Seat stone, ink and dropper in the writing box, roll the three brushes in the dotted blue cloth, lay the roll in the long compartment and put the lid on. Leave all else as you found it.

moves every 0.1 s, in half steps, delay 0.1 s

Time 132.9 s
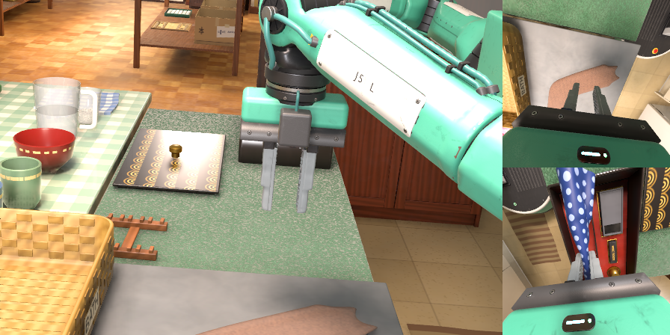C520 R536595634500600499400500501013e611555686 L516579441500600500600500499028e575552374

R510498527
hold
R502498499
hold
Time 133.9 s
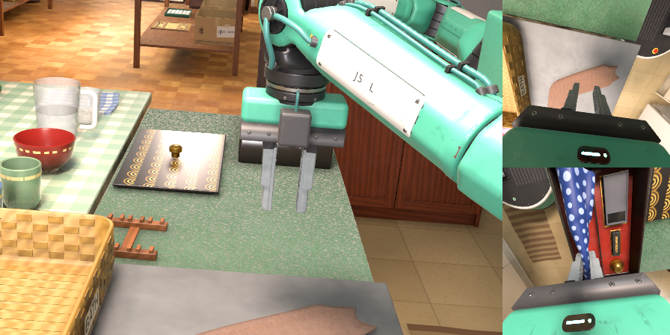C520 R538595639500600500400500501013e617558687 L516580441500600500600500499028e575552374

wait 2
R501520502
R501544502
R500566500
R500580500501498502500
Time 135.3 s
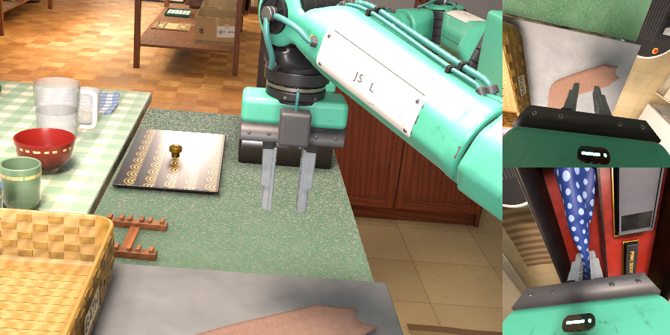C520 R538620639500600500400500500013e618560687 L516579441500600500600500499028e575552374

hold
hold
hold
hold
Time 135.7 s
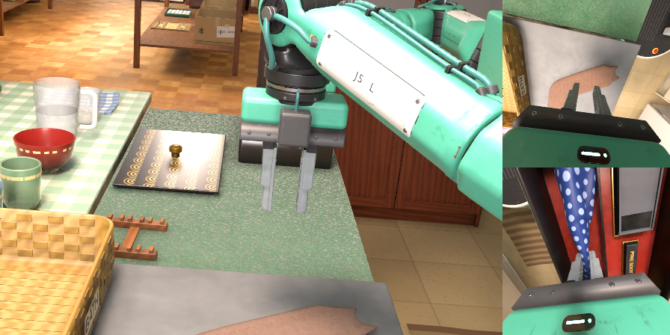C520 R538620639500600500400500500013e619560687 L516580441500600500600500499028e575552374

hold
hold
hold
hold
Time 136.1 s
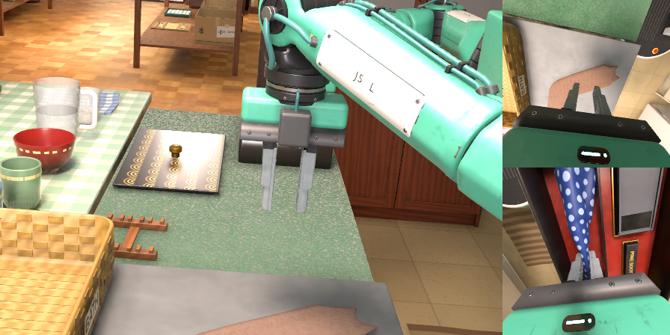C520 R538620639500600500400500500013e619560687 L516580441500600500600500499028e575552374

hold
R502498499500500500519
hold
hold
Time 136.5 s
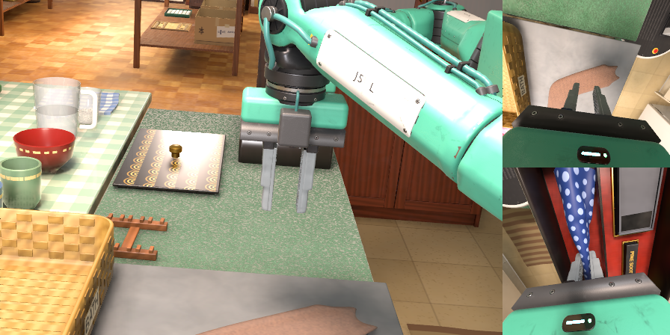C520 R538620639500600500400500500024e618560687 L516580441500600500600500499028e575552374

hold
hold
hold
R500492500
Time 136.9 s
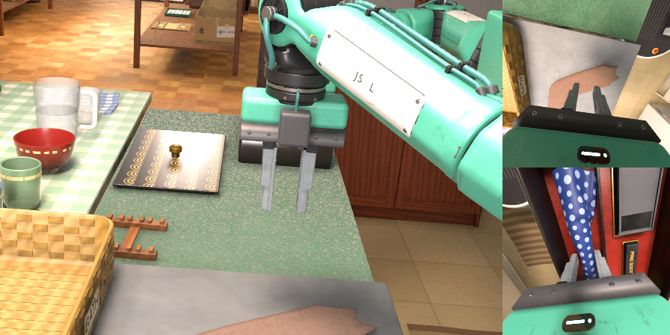C520 R538620639500600500400500500032e618560687 L516580441500600500600500499028e575552374

R500470500
R502444499500502500500
R497420495500512500500
R484418486500524500516
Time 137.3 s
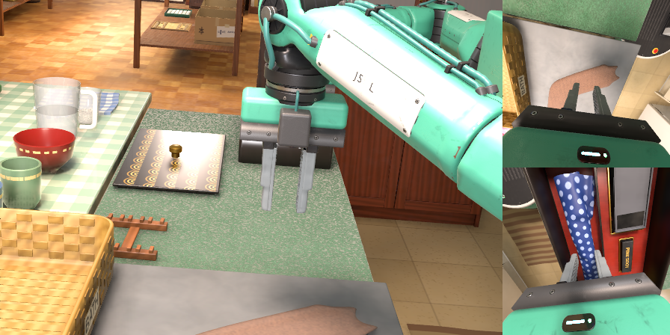C520 R538611639500600500400500502032e618559687 L516579441500600500600500499028e575552374

R452446467500538500500e431460492 Le499500503
R426478448501548497500
R416492440502550499500
R418500439500550500500
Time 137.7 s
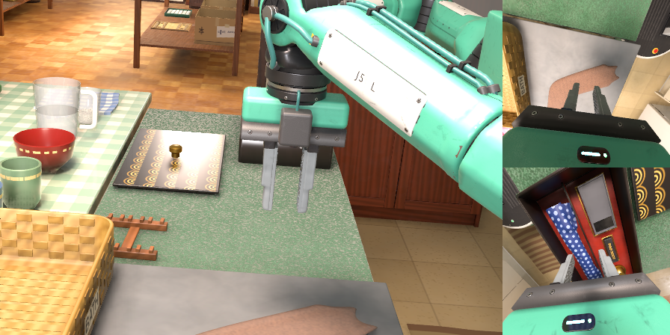C520 R528601633500600500404500527048e605552685 L516579441500600500600500499028e575551374

R416498440498550501500
R416500440498550501500e401460454
R415500438501552502500e401462447
R416498440501552502500e405470442
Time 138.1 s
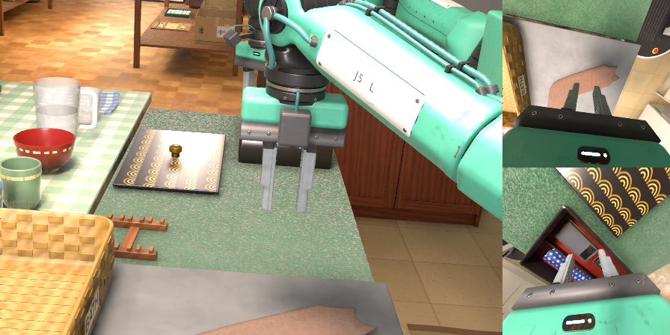C520 R509601620501600500421501562048e582543677 L516579441500600500600500499028e575552374

R416500440498550501500e410478439
R416500440498550501500e416484436
R416500440501550502500e417488430
R417502442501550502500e422492427
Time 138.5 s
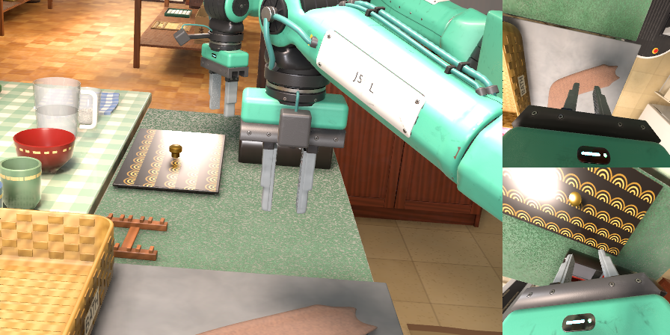C520 R487601605501600500455500589048e558536660 L516580441500600500600500499028e575551374

R421516444499552503500e430500429
R434528452498552501500
R460538471500542500500
R482538488501528502500
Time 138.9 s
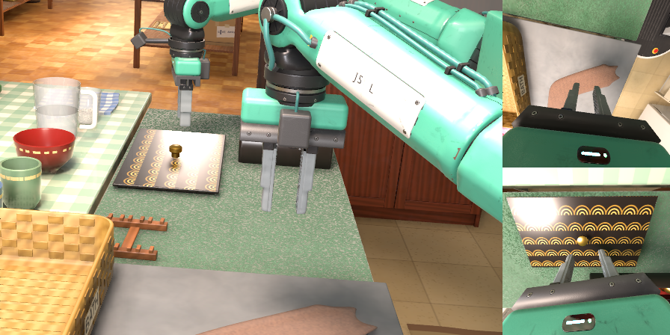C520 R471605594501600500492500600048e546538647 L516580441500600500600500499028e575552374

R497524499499514503500
hold
R501500502
R500500500500500500500
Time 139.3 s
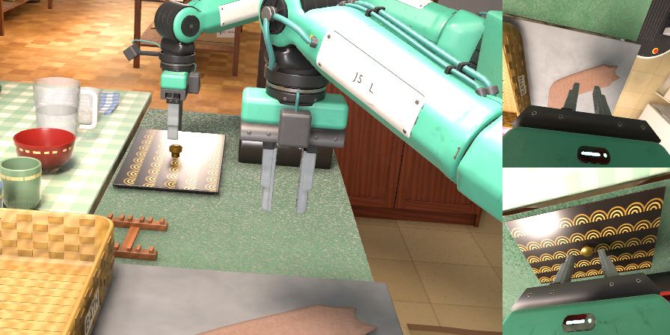C520 R470610593500600500502500600048e545539647 L516580441500600500600500499028e575552374

hold
R503502501
R508522502500498500500
R511540502
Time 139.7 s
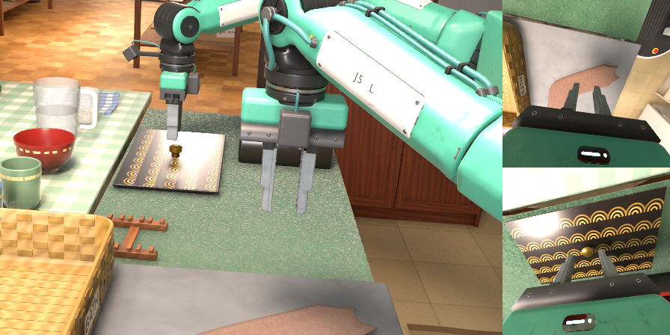C520 R470610593500600500502500600048e545539647 L516580441500600500600500499028e575552374

R507542503e493516497
R503532501e494508494
R502518499e494508494
hold
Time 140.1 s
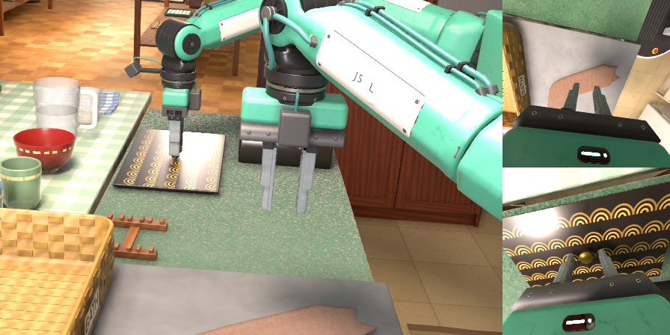C520 R471619593500600500501500600048e544543647 L516580441500600500600500499028e575551374

hold
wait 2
R503498501500500500460
R503498501500500500460
R501496502500500500460
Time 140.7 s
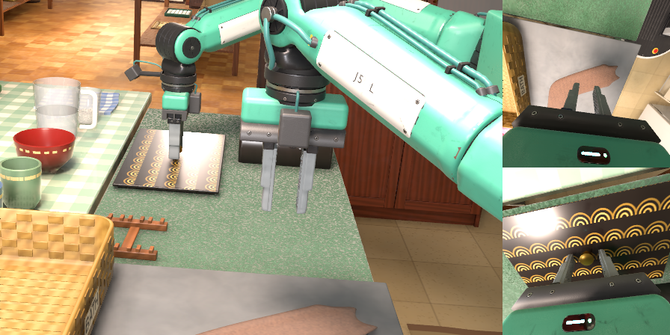C520 R471620593500600500501500600048e544543647 L516580441500600500600500499028e575551374

R501496502500500500473
hold
hold
R502490499
R502468499
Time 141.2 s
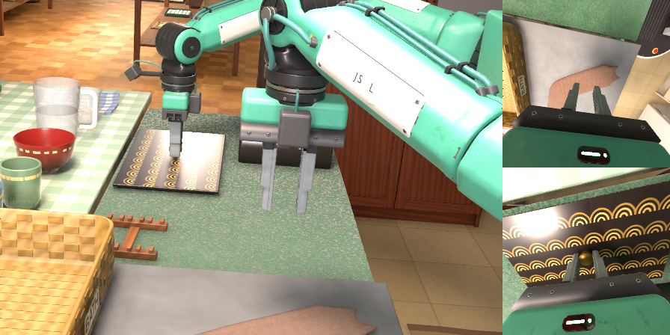C520 R471620593500600500501500600025e544542647 L516580441500600500600500499028e575551374

R503440501
R506414506
R514408515e518464510
R539436539e540472536
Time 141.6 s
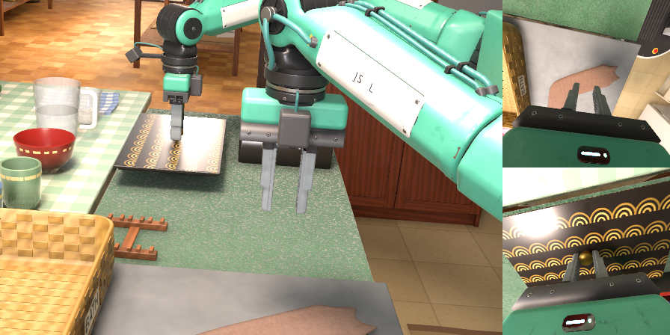C520 R472605594500600500501500600025e547536649 L516580441500600500600500499028e575551374

R563470564e558490560
R573492577e569504570
R574498578500500500500e572512568
R576500577e577516564
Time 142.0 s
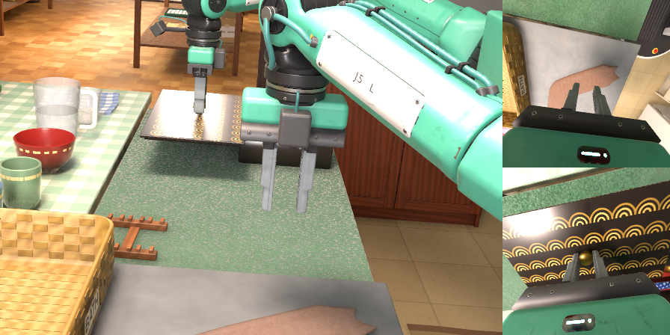C520 R485600608500600500501500600025e563536664 L516579441500600500600500499028e575551374

R576500577e580520561
R577500579e585524557
R576502577e585526550
R576502577
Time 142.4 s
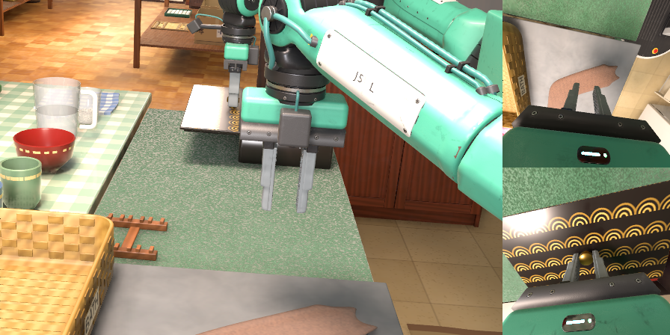C520 R502600624499600500501500600025e583541677 L516580441500600500600500499028e575552374

R572500570
R557500556
R539498539
R520498520
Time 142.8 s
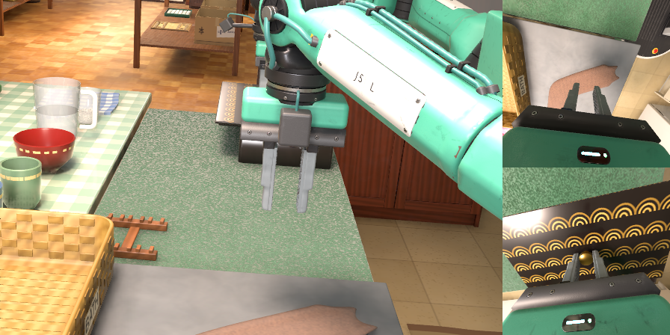C520 R514601637500600500501500600025e596547683 L516579441500600500600500499028e575552374

hold
hold
hold
R529502500
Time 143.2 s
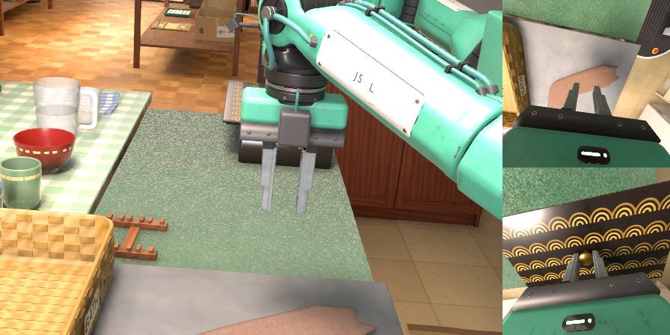C520 R517601640500600500501500600025e599549684 L516580441500600500600500499028e575552374

R555506500
R552514500
R532522498
R515522497
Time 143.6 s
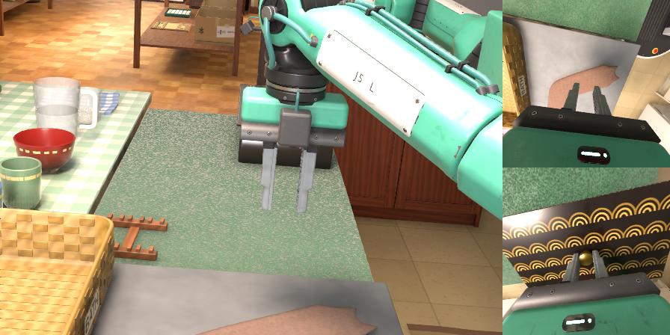C520 R526604640500600500501500600025e608554686 L516579441500600500600500499028e575551374

R504514500
hold
hold
hold
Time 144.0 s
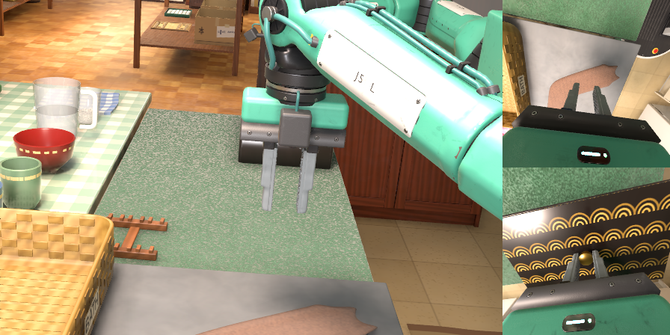C520 R527606639500600500501500600025e608554686 L516580441500600500600500499028e575551374

R490484499
R477464501
R461466499
R458484498e459470488
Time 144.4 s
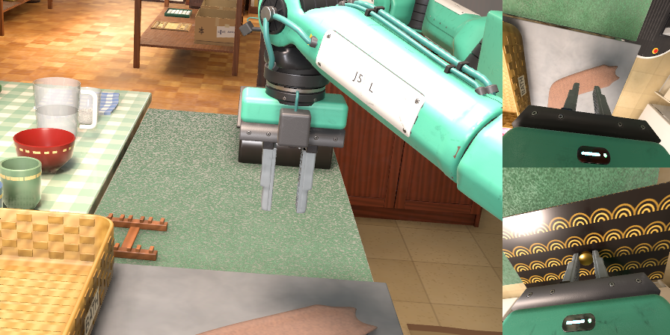C520 R521601640500600500501500600025e603551685 L516580441500600500600500499028e575552374

R473496498
hold
hold
hold
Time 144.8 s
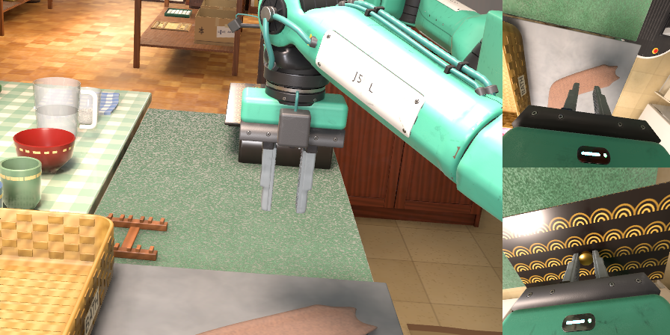C520 R518601640500600500501500600025e600549684 L516580441500600500600500499028e575552374

R526500500500500504500
R548506500500500507500
R543516501
R525522498
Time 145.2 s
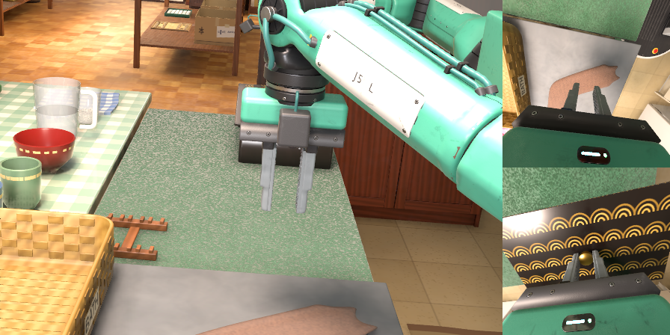C520 R525603640496600500501500600025e608553686 L516579441500600500600500499028e575552374

R511520498500500500500
R504512500
R502504499
hold
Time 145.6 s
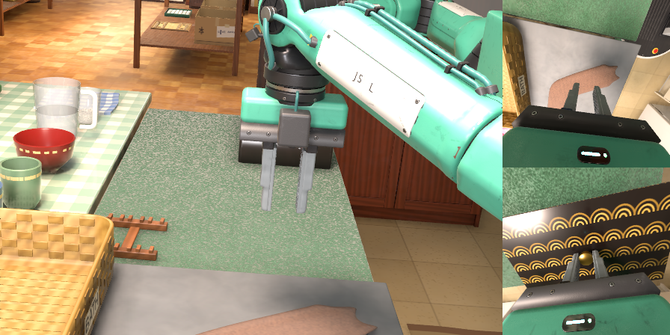C520 R526606639496600500501500600025e609554686 L516580441500600500600500499028e575552374

hold
R502498499
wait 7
R502496499500500500515
R502498499
R502500499
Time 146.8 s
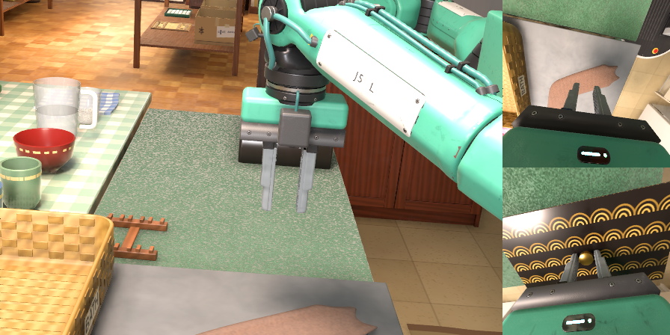C520 R526606639496600500501500600040e609554686 L516580441500600500600500499028e575552374

hold
hold
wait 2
R503486501
R503466501
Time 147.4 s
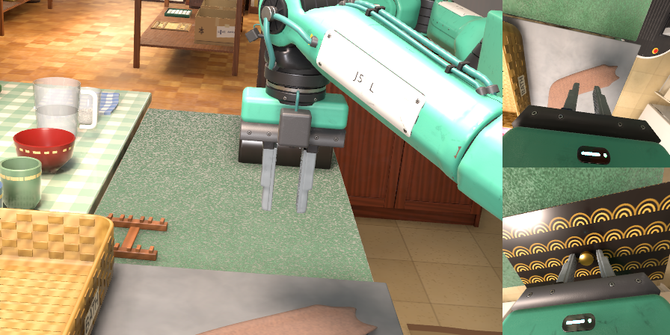C520 R526606639497600500501500600040e609554686 L516580441500600500600500499028e575552374

R500444500
R500426500
R502430499
R502448499
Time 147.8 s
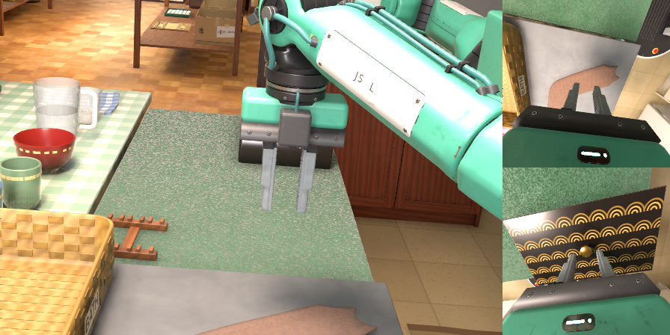C520 R526593640496600500501500600040e608552686 L516580441500600500600500499028e575552374

R502468499
hold
hold
hold
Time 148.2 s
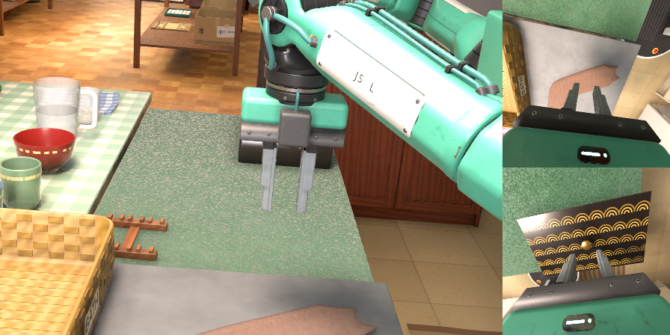C520 R526588639496600500501500600040e607551686 L516580441500600500600500499028e575552374

hold
hold
hold
hold
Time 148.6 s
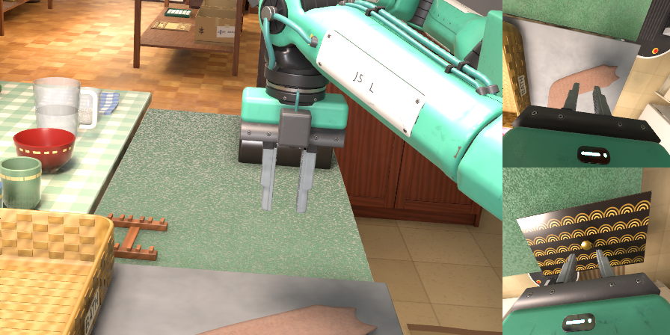C520 R526588639496600500501500600040e607551686 L516580441500600500600500499028e575552374

hold
hold
hold
hold
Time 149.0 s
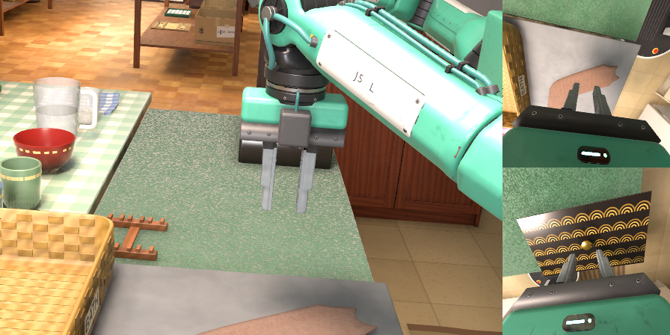C520 R526588639496600500501500600040e607551686 L516580441500600500600500499028e575552374

done
